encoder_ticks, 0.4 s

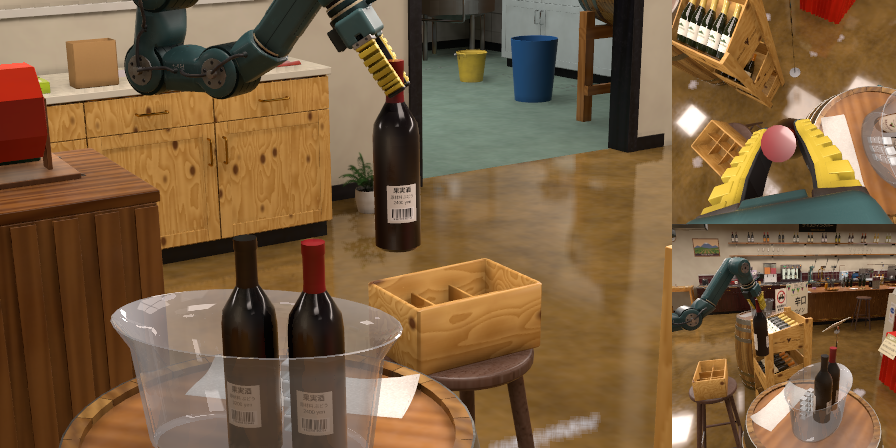R joints -31 -12 90 61 10 -108 167, 413 225 437, 35 40 -85, 76 -64 1, 27. Torso joints 555. Base. Camera 1910 -641 723, -86 43 -28, 46 89 -3
1694,1916,3068,2745,2163,818,3947,27,555,0,0,2048

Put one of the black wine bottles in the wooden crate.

1559,1915,3037,2738,2171,853,3936,6,555,0,0,2048
